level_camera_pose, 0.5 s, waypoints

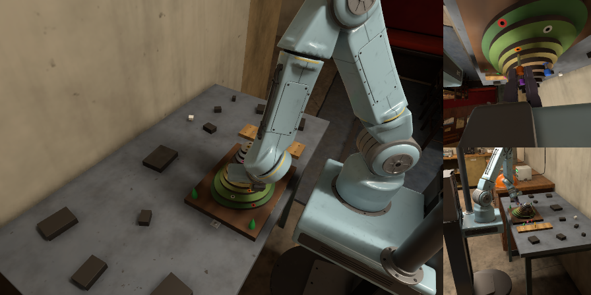R 118 546 516, 1 87 50, -100 -1 3, 11. Base. Camera 1445, 3 64 77, 100 -5 0
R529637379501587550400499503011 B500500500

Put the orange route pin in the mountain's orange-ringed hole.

R529638379501587550400499503000
